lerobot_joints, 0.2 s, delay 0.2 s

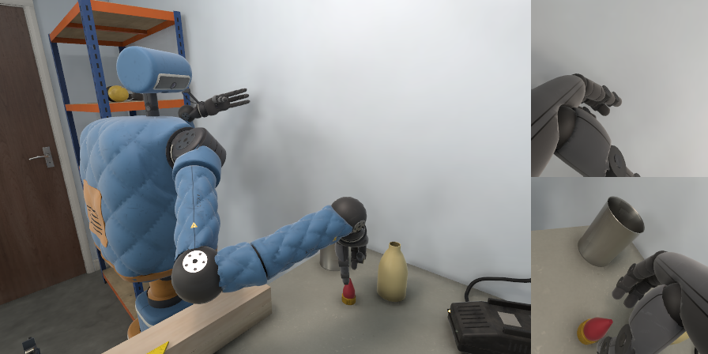R joints -45 43 61 116 88 -73 -44, 255 -548 91, 3 -4 -100, 91 42 1, 48, tips 17 14 124, 26 79 124, 6 79 124, -13 40 67. L joints 44 15 -7 144 44 -69 101, 414 80 515, 14 -98 14, -97 -17 -17, 96, tips 17 13 122, 29 -106 124, 6 -107 125, -18 -107 121. Torso joints 402. Camera -316 -900 522, 64 72 -27, 74 -67 -5
{"right_j1.pos": -45.4, "right_j2.pos": 42.6, "right_j3.pos": 60.7, "right_j4.pos": 115.6, "right_j5.pos": 87.5, "right_j6.pos": -73.3, "right_j7.pos": -43.9, "right_grip.pos": 50, "right_thumb_x.pos": 16.9, "right_thumb_y.pos": 14.3, "right_thumb_z.pos": 123.5, "right_index_x.pos": 26.5, "right_index_y.pos": 78.8, "right_index_z.pos": 124.3, "right_middle_x.pos": 5.6, "right_middle_y.pos": 78.9, "right_middle_z.pos": 124.2, "right_ring_x.pos": -13.1, "right_ring_y.pos": 40.0, "right_ring_z.pos": 66.8, "left_j1.pos": 44.2, "left_j2.pos": 15.2, "left_j3.pos": -6.7, "left_j4.pos": 143.6, "left_j5.pos": 44.4, "left_j6.pos": -68.8, "left_j7.pos": 101.3, "left_grip.pos": 100, "left_thumb_x.pos": 16.8, "left_thumb_y.pos": 12.6, "left_thumb_z.pos": 122.0, "left_index_x.pos": 29.1, "left_index_y.pos": -105.9, "left_index_z.pos": 123.5, "left_middle_x.pos": 5.6, "left_middle_y.pos": -106.9, "left_middle_z.pos": 124.6, "left_ring_x.pos": -18.0, "left_ring_y.pos": -107.0, "left_ring_z.pos": 121.0, "t1.pos": 402.4}

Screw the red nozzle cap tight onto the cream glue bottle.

{"right_j1.pos": -42.2, "right_j2.pos": 42.5, "right_j3.pos": 51.5, "right_j4.pos": 108.3, "right_j5.pos": 86.0, "right_j6.pos": -69.0, "right_j7.pos": -48.8, "right_grip.pos": 51, "right_thumb_x.pos": 17.0, "right_thumb_y.pos": 14.0, "right_thumb_z.pos": 123.5, "right_index_x.pos": 26.3, "right_index_y.pos": 79.0, "right_index_z.pos": 124.3, "right_middle_x.pos": 5.6, "right_middle_y.pos": 79.1, "right_middle_z.pos": 124.2, "right_ring_x.pos": -13.0, "right_ring_y.pos": 40.0, "right_ring_z.pos": 66.0, "left_j1.pos": 44.2, "left_j2.pos": 15.2, "left_j3.pos": -6.6, "left_j4.pos": 143.6, "left_j5.pos": 44.4, "left_j6.pos": -68.8, "left_j7.pos": 101.4, "left_grip.pos": 100, "left_thumb_x.pos": 16.8, "left_thumb_y.pos": 12.6, "left_thumb_z.pos": 122.0, "left_index_x.pos": 29.1, "left_index_y.pos": -105.9, "left_index_z.pos": 123.5, "left_middle_x.pos": 5.6, "left_middle_y.pos": -106.9, "left_middle_z.pos": 124.6, "left_ring_x.pos": -18.0, "left_ring_y.pos": -107.0, "left_ring_z.pos": 121.0, "t1.pos": 402.4}
